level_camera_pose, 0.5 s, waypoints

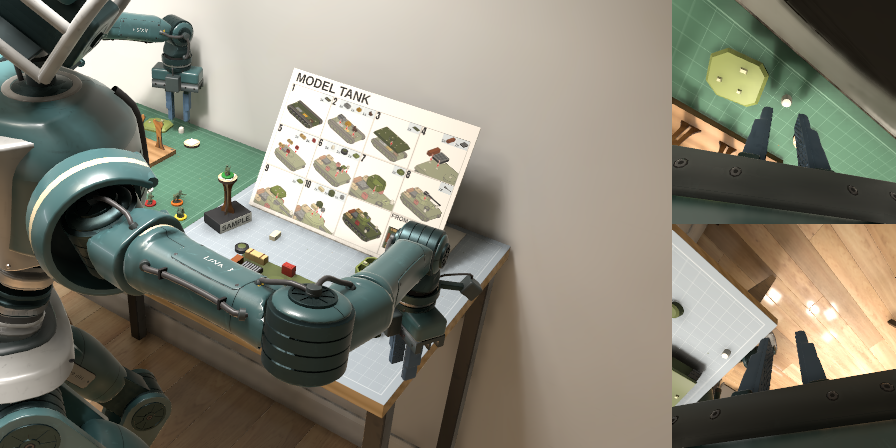R 156 789 824, 1 100 0, 44 0 -90, 26. L -318 837 1684, -1 100 -1, 99 0 -13, 26. Base. Camera 888, 4 56 83, 100 -7 0
R539697456501600500544500410026 L420709671499600499599500487026 B500500500

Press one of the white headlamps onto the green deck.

R542697452501600499540499408026 L420709672499600500599501487026
